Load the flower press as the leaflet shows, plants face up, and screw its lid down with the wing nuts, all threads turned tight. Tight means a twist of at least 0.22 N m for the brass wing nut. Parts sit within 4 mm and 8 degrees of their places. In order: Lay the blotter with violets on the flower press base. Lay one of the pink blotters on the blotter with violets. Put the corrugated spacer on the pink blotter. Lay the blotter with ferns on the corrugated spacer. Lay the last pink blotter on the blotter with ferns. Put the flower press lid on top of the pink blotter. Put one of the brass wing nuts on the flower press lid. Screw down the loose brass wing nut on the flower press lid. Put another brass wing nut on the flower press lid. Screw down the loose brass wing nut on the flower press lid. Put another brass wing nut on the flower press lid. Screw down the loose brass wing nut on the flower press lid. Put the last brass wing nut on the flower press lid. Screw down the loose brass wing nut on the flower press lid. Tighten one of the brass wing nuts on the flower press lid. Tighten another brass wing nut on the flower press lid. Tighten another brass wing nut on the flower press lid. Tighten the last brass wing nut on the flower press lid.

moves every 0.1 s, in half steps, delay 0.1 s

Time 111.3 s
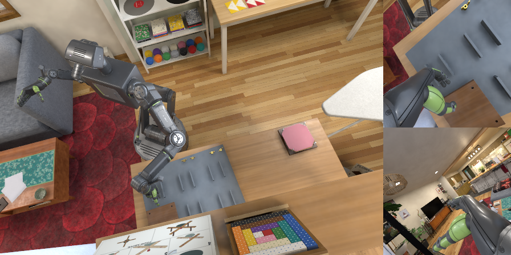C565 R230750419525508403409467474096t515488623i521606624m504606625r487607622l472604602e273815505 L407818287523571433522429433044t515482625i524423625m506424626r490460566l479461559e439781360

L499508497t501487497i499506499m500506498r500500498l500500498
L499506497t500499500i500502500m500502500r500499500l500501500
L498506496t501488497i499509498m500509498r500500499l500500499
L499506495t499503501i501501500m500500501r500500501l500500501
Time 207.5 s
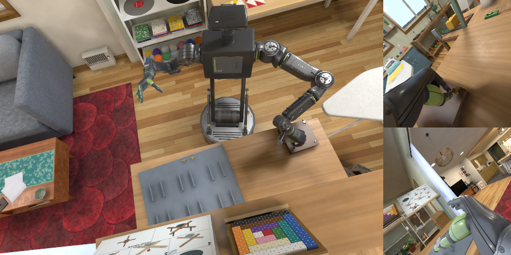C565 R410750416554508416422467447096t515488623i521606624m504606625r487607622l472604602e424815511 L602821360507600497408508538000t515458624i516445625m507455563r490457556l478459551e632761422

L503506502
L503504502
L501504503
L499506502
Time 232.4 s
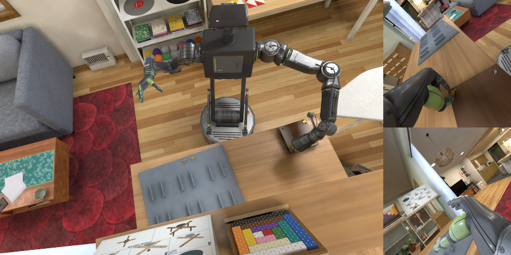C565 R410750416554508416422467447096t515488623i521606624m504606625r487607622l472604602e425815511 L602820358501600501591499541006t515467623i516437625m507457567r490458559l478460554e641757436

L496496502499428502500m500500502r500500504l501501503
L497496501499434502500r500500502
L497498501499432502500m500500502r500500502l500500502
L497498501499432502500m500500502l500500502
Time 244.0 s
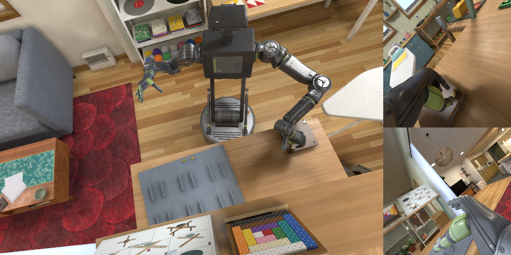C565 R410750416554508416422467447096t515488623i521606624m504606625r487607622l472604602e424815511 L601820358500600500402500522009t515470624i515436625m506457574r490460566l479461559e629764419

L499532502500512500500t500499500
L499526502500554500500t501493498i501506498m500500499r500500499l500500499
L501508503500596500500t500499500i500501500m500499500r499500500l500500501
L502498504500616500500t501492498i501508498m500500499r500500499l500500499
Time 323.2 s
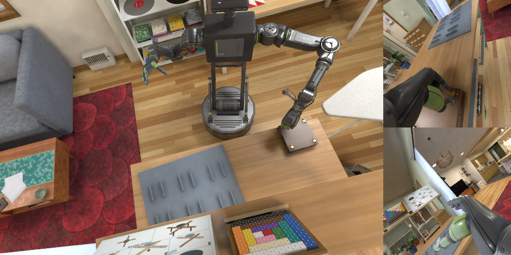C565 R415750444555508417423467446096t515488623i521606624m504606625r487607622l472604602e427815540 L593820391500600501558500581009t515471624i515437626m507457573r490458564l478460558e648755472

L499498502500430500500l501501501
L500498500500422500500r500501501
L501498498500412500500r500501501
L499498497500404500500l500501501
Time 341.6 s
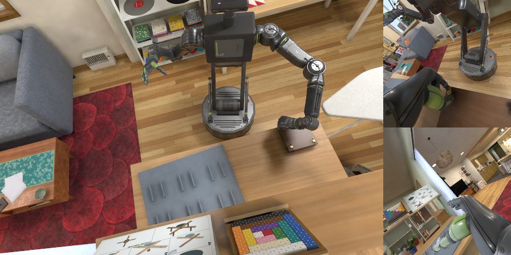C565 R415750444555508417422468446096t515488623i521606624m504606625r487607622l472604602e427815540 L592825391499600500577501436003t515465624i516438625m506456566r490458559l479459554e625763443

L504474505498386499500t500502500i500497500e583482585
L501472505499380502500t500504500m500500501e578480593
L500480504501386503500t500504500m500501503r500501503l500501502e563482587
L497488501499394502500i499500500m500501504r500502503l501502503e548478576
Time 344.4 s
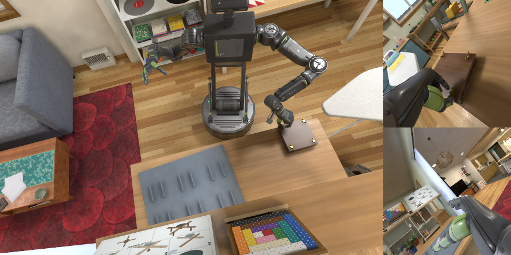C565 R415750444555508417423467446096t515488623i521606624m504606625r487607622l472604602e427815540 L592824392500600500409500541008t515469624i515436625m507457574r490460566l479461559e630763447

L502498501500616500500t501490497i502510497m500500499r500500499l500500499
L502496504500618500500t502480493i504519492m500500497r500500497l501500497
L501496503497610501500t502476490i505524489
L501496503497598501500t500480492m500500497r500500497l501499497e536476562
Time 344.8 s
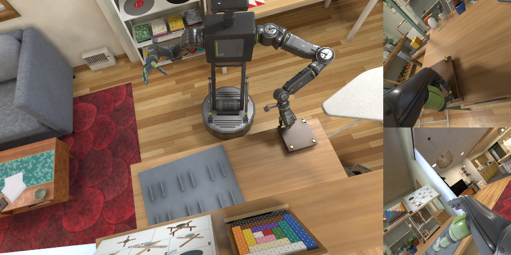C565 R415750444555508417423467446096t515488623i521606624m504606625r487607622l472604602e427815539 L592825392500600501463499593001t517464623i517440624m507457573r490460565l479461558e642759462

L501498503500586500500t500482493i504522491m500500497r500500497l501500497
L501502503500574500500t500487495i503515494m500500497l500500498
L501502503499568502500t499490496i502512495m500500497r500500497l500500498
L501502503500564500500t499495498i501507497m500500497r500500497l500500498
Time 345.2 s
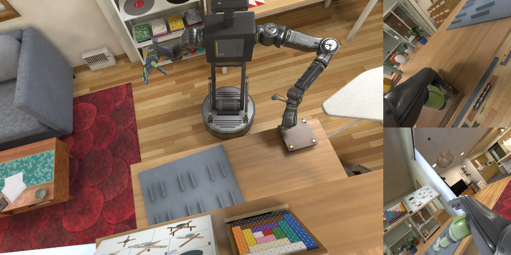C565 R415750444555508417423467446096t515488623i521606624m504606625r487607622l472604602e427815539 L592825391501600500527500596000t518458621i517445623m507456568r490460561l479461555e647756471

L502502501500562500500t498500500i500503499m500500497l500499498
L502502501500562500500t498503501i500500501m500500497r500499498
L503502499501564498500t498505502i500498501m500499498l500499499
L503504499501564498500t497507502i499496501m500499500r499498500l500499500
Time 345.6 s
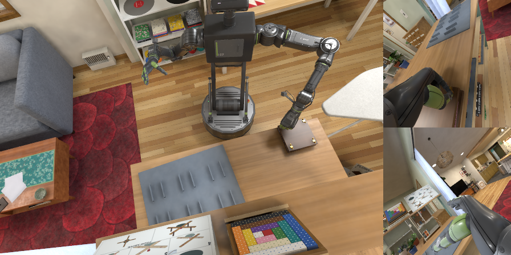C565 R415750445555508417423467446096t515488623i521606624m504606625r487607622l472604602e427815539 L592825392500600500571500570000t518458622i516445624m507456564r490460558l479460552e646756469

L503504499502574501500t497507502i499495501m500500502r499499501l500500501
L503504499502586501500i499496501m499501504r500499503l500500503
L503506499501598498500m499501504r500500503
L500506500501610498500t497503501m500500504r500501503l501501503
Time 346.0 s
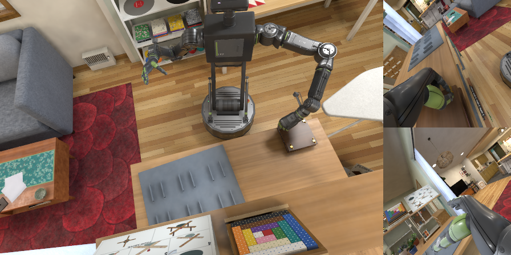C565 R415750445555508417423467446096t515488623i521606624m504606625r487607622l472604602e427815539 L592824391500600500596500528000t518463623i516443624m507456566r490459559l478460553e643759463

L500506500501618498500t498501500m500500503r500501502
L500506500503620499500t498499500i500500501e414508409
L501504503503592499500
L501498503501504498500t498501500i499498501m500500501r500500501l500500501
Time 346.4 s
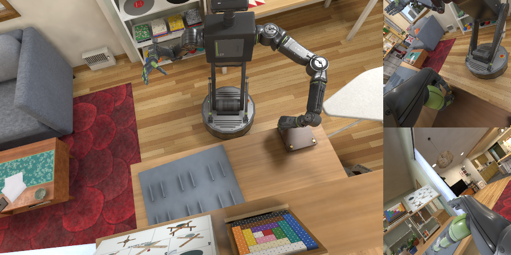C565 R415750444555508417422467446096t515488623i521606624m504606625r487607622l472604602e427815540 L592824391499600499580501440001t517466624i516443624m506457570r490459562l479461556e626762443

L502488504501422498500t498504500i499494501m500500502r500500502l500500502
L504478505500384500500t499505500i499492501m500500502l500500503e579484580
L501474505501380503500m500500502r500500502l500500502e575478589
L498480503500388504500m500500502r500500502l500500502e561478583
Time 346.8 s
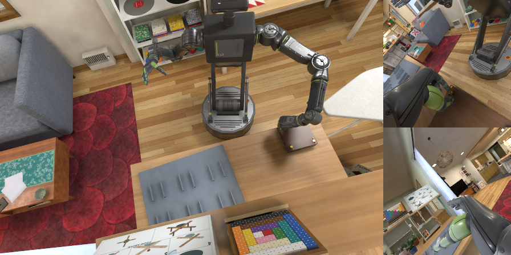C565 R415750444555508417423467446096t515488623i521606624m504606625r487607622l472604602e427815540 L593823391501600500598499479007t515469624i515438625m506457572r490459564l479461558e635760453

L496490502499396502500i499500500
L496492500499410502500i500501500
L496496502499424502500
L498498503499430502500
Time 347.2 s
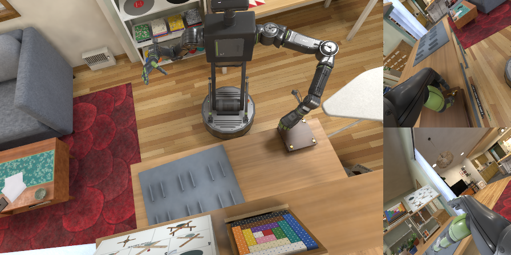C565 R415750445555508417423467446096t515488623i521606624m504606625r487607622l472604602e427815540 L592820391501600500585499552010t515471624i515436625m506457574r490459566l478461560e646756468

L499498502499432502500
L499498502501432503500
L497498501502432501500
L497500501500432500500
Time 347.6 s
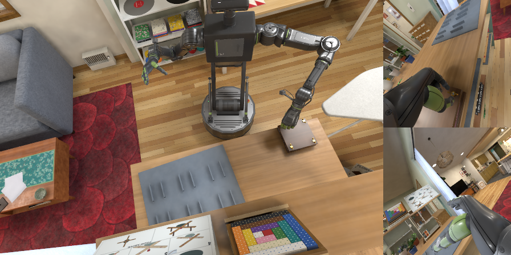C565 R415750444555508417423467446096t515488623i521606624m504606625r487607622l472604602e427815540 L592820392500600500549500587009t515471624i515436625m506457574r490459566l478461560e648755473

L498498499500424500500
L501498498500416500500
L499498497500406500500
L498500499500394500500e458510425
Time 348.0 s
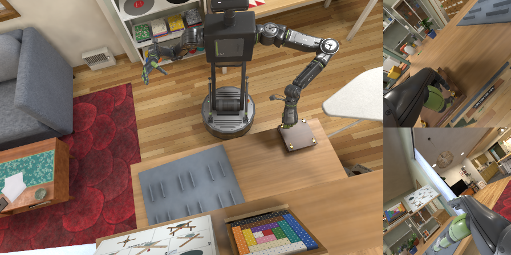C565 R415750444555508417423467446096t515488623i521606624m504606625r487607622l472604602e427815540 L592820392500600500495500600009t515471624i515436625m506457574r490459566l478461560e646757469

L500500500500384500500
L501498498500378500500
L500500500503390499500e434518423
L499500502503434499500
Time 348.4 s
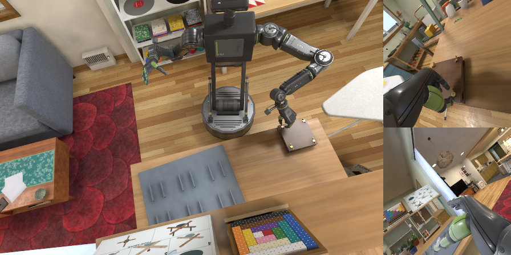C565 R415750444555508417423467446096t515488623i521606624m504606625r487607622l472604602e427815540 L592820392499600499423500564009t515471624i515436625m506457574r490459566l478461560e635760453

hold
hold
hold
L501518503500500500500
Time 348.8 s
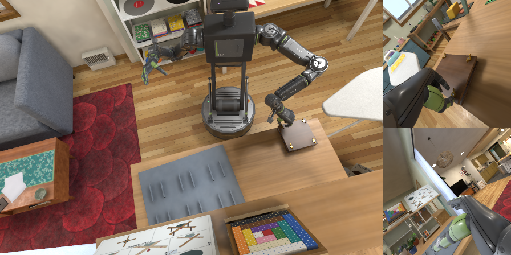C565 R415750444555508417423467446096t515488623i521606624m504606625r487607622l472604602e427815540 L592820392500600500408500539009t515471624i515436625m506457574r490459566l478461560e630761447

L500534504500508500500
L501526503500548500500t501492498i501508498m500500499r500500499l500500499
L502508501500594500500t500497500i500502500m499500500r500501500e554482559
L502498504500616500500t500490497i501510497m500500499r500500499e565472579
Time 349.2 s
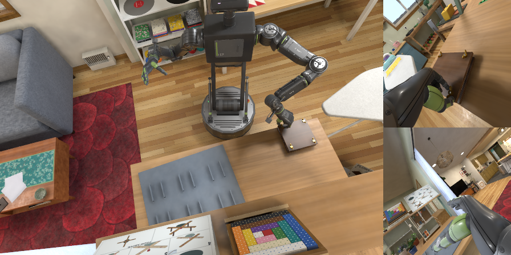C565 R415750444555508417422467446096t515488623i521606624m504606625r487607622l472604602e427815540 L592825392500600500414500552007t515469624i516438625m506457574r490459566l478461560e632763449

L500496504500618500500t501481493i503519492m500500497r500500497l501500497
L501496503498608499500t501477491i504524489
L500496500497598501500t500482493i504521491m500500497r500500497e536480562
L499498502499588502500t500484494m500500497r500500497l501499498
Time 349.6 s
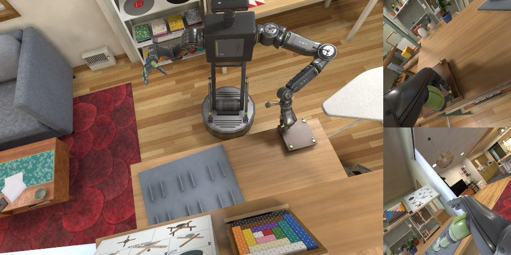C565 R415750444555508417423467446096t515488623i521606624m504606625r487607622l472604602e427815540 L592825392501600501480499598000t517463622i517441624m506456571r490460563l479461557e644758465

L499500502499576502500t502489496i498516493m500500497l501499498
L501502503500568500500t503492498i499509497m500500497r500500497l500500498
L503502502500564500500t502497499i499505498m500500497l500500498
L504502500500562500500t501500501i499501500m500500497r500499497l500500498
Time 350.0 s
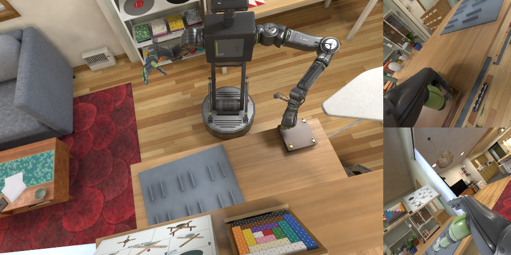C565 R415750444555508417422467446096t515488623i521606624m504606625r487607622l472604602e427815540 L592825392500600500538500592000t514459621i517446623m506456568r490460560l479460555e647755472

L504504500500562500500t500503501i499499500m500500497l500499498
L505504499500562500500t499505501i500497501m500499498
L504504498501564498500t498506501i499496501m500499501r499499500l500499500
L503504499501572498500t497507502i499496502m500500503r499499502l500500502
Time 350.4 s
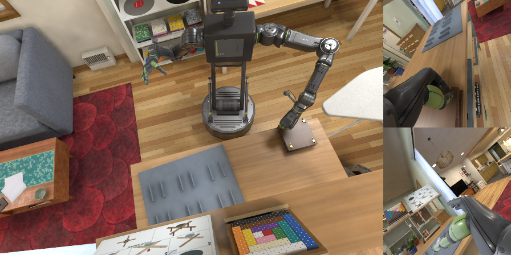C565 R415750445555508417423467446096t515488623i521606624m504606625r487607622l472604602e427815540 L592825392500600500579500561000t519460622i517445623m506456564r490459557l479459552e646757468

L503506499500584500500m500501504r500500503l500501503
L503506499500594500500i499496501m500501504r500501504l501501503
L503508499501606498500m500500503l501501503
L501508498504618498500i500498501m500500503r500500503
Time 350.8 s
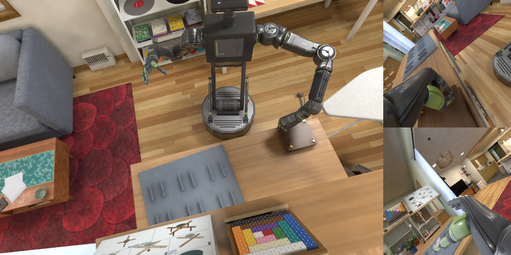C565 R415750445555508417423467446096t515488623i521606624m504606625r487607622l472604602e427815540 L592824392500600499599500512000t518465624i516443624m507457568r490459560l478460555e641759460

L500508500504622498500i500497501r500500502e413512406
L502508501502610497500m500500502l500500501e421500425
L502508501501568498500r500500501l500500501
Li500499501
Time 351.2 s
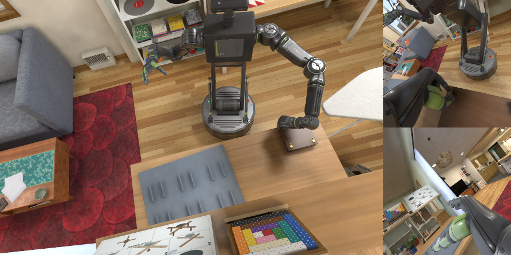C565 R415750444555508417422467446096t515488623i521606624m504606625r487607622l472604602e427815540 L592824391499600499575500434002t517466624i516442624m507457571r490459563l479460557e625761442

Lt498499500i500501501
Lt498498499i500501500m500500499r500500499l500500499
hold
L503506502501494498500t499500500i500498500m499500500r500501500l501500500
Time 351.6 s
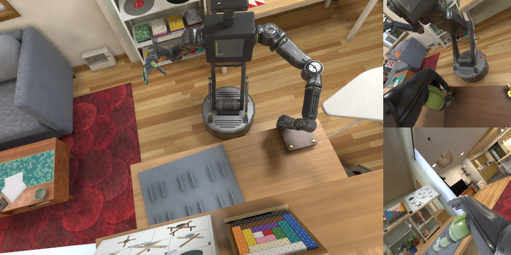C565 R415750445555508417423467446096t515488623i521606624m504606625r487607622l472604602e426816539 L592824391499600499568500426002t517466624i516443624m507456571r490459563l478460557e623761441

L503504502501484498500t498504501i499494501m500500502r500500502l500500502
L503500502501476498500t498505501i499492501m500500502r500500502
L503496502501472498500t499505500i499492501m500500502r500500502
L501490503502468501500i499493501
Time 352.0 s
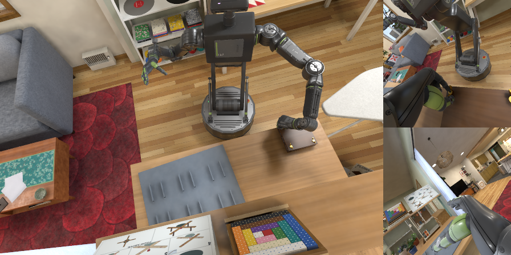C565 R415750444555508417423467446096t515488623i521606624m504606625r487607622l472604602e426816539 L592824391500600500575500434006t515469624i516440624m506456573r490460565l478461559e625761442

L500478504499464502500
L500464504500464500500i500499500
L494452506500466500500t500498500i500501500
L477454512500476500500t500494499i500506499m500500499r500500499l501500500
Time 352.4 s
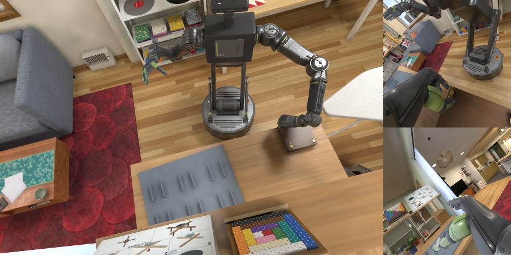C565 R415750444555508417423467446096t515488623i521606624m504606625r487607622l472604602e426816539 L592819392500600500590500457012t515472624i515434625m506456574r490460566l478460559e633759449

L459464520t500499500i500501500m500500501r500500501e514480515
L434482531500508500500t500494499i501506499m500500499r500500499e499488497
L414496541500520500500t500503501i500498501m500500501r500500501e489498487
L407502546500526500500e481506480
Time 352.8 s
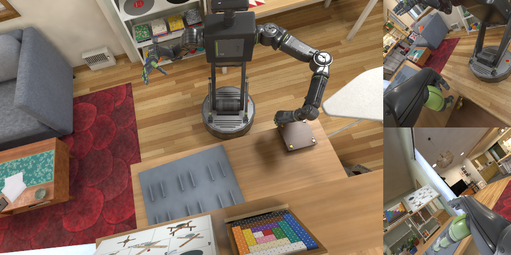C565 R415750444555508417423467446096t515488623i521606624m504606625r487607622l472604602e427815540 L584813395500600500592500462007t515468624i516437625m506456574r490460566l479460559e634757450

L407500546499526502500e476504474
L408500544501526503500e472500472
L410502545502526501500
L410502545500526500500
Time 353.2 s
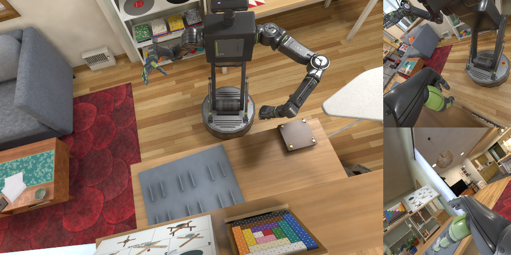C565 R415750444555508417422467446096t515488623i521606624m504606625r487607622l472604602e427815540 L561814406500600500582500443010t515471625i515435626m506456574r490460566l479460559e627757443

L413502542500524500500
L426500536499520502500
L438500531499518502500e462500474
L454500524500514500500e470498480
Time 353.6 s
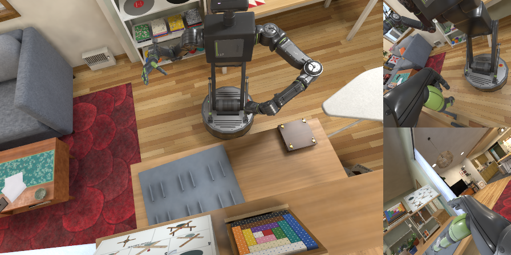C565 R415750444555508417422467446096t515488623i521606624m504606625r487607622l472604602e427815540 L545814414500600500572500431010t515471625i515435626m506456574r490460566l479460559e620759438

L469498517502510501500e475496483
L485500510e491502495
hold
L502496501
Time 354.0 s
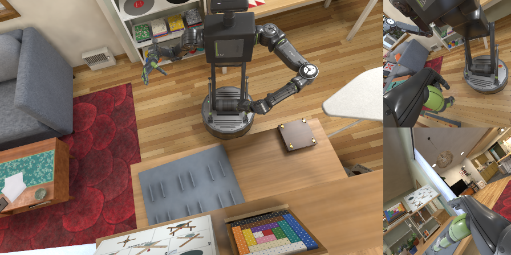C565 R415750444555508417422467446096t515488623i521606624m504606625r487607622l472604602e427815540 L538814417500600501567500426010t515471625i515435626m506456574r490460566l479460559e615759435

hold
hold
hold
B503500504
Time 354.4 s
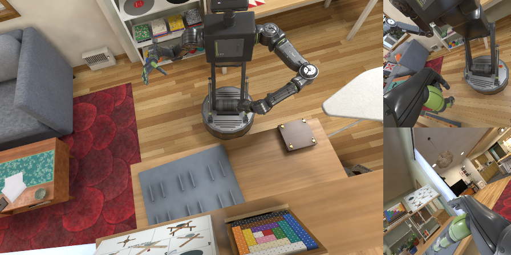C565 R415750444555508417422467446096t515488623i521606624m504606625r487607622l472604602e427815540 L538814417500600501567501426010t515471625i515435626m506456574r490460566l479460559e615759435

B510500515
B519500530
L501502494500500500500 B529500544
B537500555
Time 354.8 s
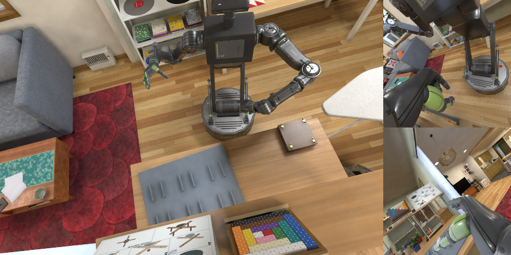C565 R419749434560507420426467441096t515488623i521606624m504606625r487607622l472604602e426815532 L543814414500600500571500430010t515471625i515435626m506456574r490460566l479460559e618759435

L502502492 B543501564
B547502571
B548502573
B548502573
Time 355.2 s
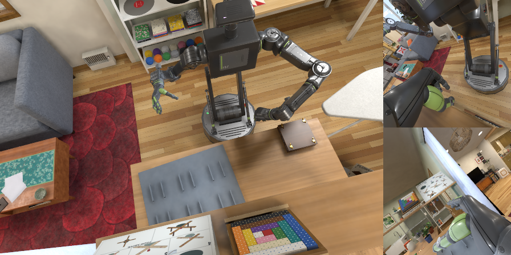C565 R440750390576508436441467426096t515488623i521606624m504606625r487607622l472604602e425815485 L566814399500600500585500448010t515471625i515435626m506456574r490460566l479460559e635759438

B545502569
B540502562
B534501552
B526500540
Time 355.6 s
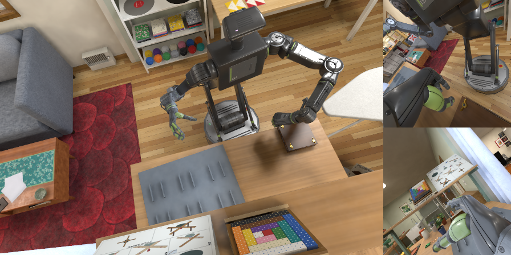C565 R466750359587508451456468416096t515488623i521606624m504606625r487607622l472604602e433815450 L588815392500600500593500464010t515471625i515435626m506456574r490460566l479460559e648759443

B516500526
B507500511
hold
hold
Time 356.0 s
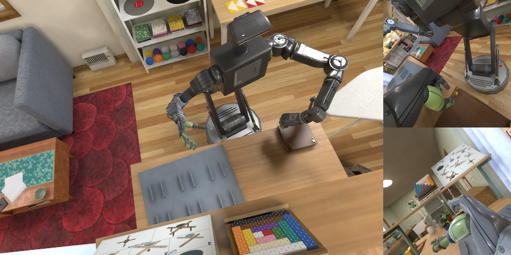C565 R473750353589508455460467414096t515488623i521606624m504606625r487607622l472604602e436815442 L593814391500600500595500469010t515471625i515435626m506456574r490460566l479460559e651758445

hold
hold
hold
hold
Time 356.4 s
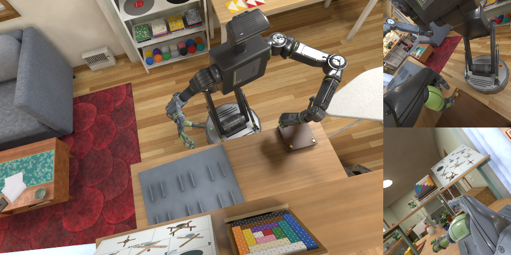C565 R473750353589508455460467414096t515488623i521606624m504606625r487607622l472604602e436815442 L593814391500600500595500469010t515471625i515435626m506456574r490460566l479460559e651759445

hold
hold
hold
Rt515509502i501506498m500502500
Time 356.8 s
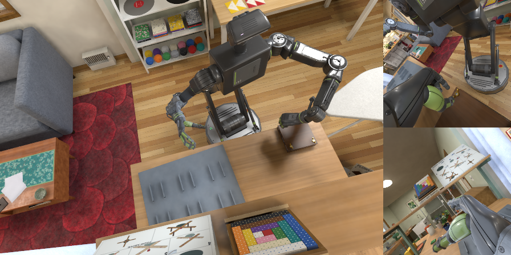C565 R473750353589508455460467414096t515488623i521606624m504606625r487607622l472604602e436815442 L593814391500600500595500469010t515471625i515435626m506456574r490460566l479460559e651759445

Rt545536498i502518491m500514497r499507498l499501499
Rt559566481i504527484m500523494r498516493l497504498
Rt541586461i505530477m500535485r496530482l493511492
Rt502582454i503520483m501529484r496524485l490519483
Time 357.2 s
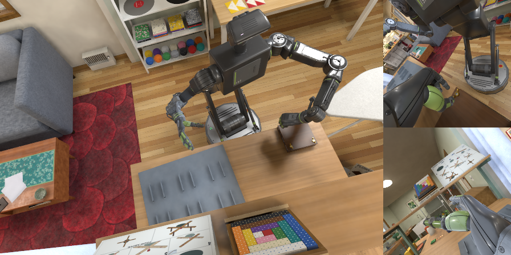C565 R473750353589508455460467414077t570534615i524627613m504625621r486618617l470605602e436815442 L593814391500600500595500469010t515471625i515435626m506456574r490460566l479460559e651759445

Rt479553468i502510489m501518487r497520485l492513488
Rt480523487i501504495m500509492r499509492
Rt490504500i497493506m500498501r500504496
Rt496489509i491467521m499464519r501481513l499495503
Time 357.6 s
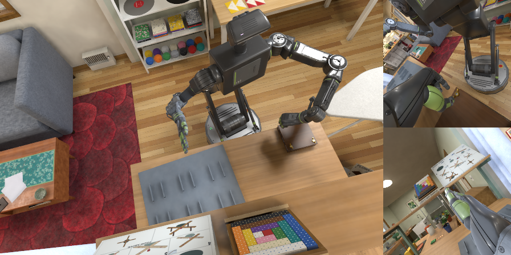C565 R473750353589508455460467414027t559601576i526637605m504650606r483643600l461619590e436815442 L593814391500600500595500469010t515471625i515435626m506456574r490460566l479460559e651759445

Rt490474513i490435524m500414509r503435519l504463515
Rt480462509i495427513m501406473r506404488l513429499
Rt468455496i500446500m502436453r506422454l516429467
Ri501476496m502477464r504463452l506459456
